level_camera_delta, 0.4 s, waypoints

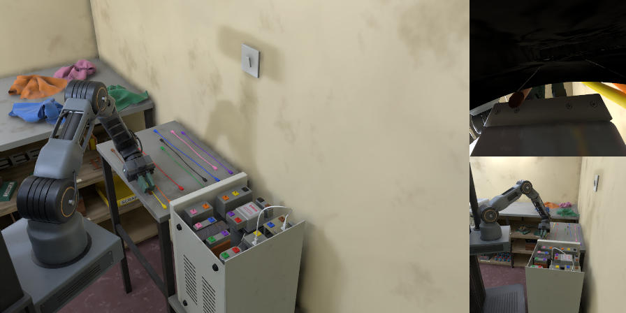R -286 941 1242, 50 48 -72, 82 1 57, 14. Camera 968, 0 55 84, 100 -1 0

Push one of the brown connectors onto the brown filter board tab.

R494500496
